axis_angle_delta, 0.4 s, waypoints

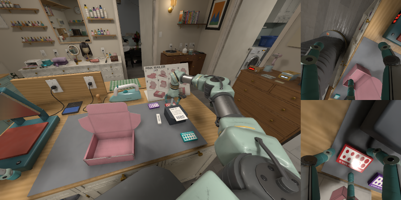R 560 -511 892, -1 0 -100, 26 96 0, 88, tips 0 -52 147, 45 26 147, -45 26 146. L 333 290 1108, 0 0 -100, 77 64 0, 142, tips 0 82 147, 71 -41 147, -71 -41 147. Base. Head -30 37. Camera 101 -44 1412, 69 -40 -61, -50 -87 0

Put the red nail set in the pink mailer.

right position: 0.0 0.0 -0.3; rotation: -0.07 -0.37 0.93 0.5; gripper: 7.7; thumb: 0.0 0.8 0.0; index: -0.7 -0.4 0.0; middle: 0.7 -0.4 0.0
left position: 0.0 0.0 0.0; rotation: -0.93 0.37 -0.01 0.3; thumb: 0.0 0.0 0.0; index: 0.0 0.0 0.0; middle: 0.0 0.0 0.0
base: 0.0 0.0 0.0
